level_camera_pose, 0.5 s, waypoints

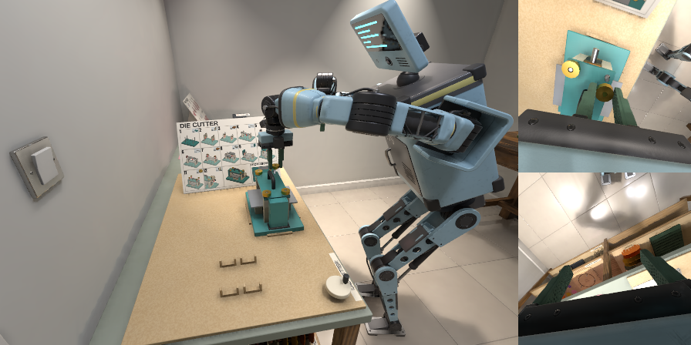R 294 317 1172, 0 100 0, -12 0 -99, 110. L 48 356 798, 0 100 0, 97 0 23, 27. Base. Camera 1359, -1 43 90, 100 3 0
R574579543500600500488500401110 L512589450500600500597500523027 B500500500

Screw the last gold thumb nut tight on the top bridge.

L512590453500600500593500538014
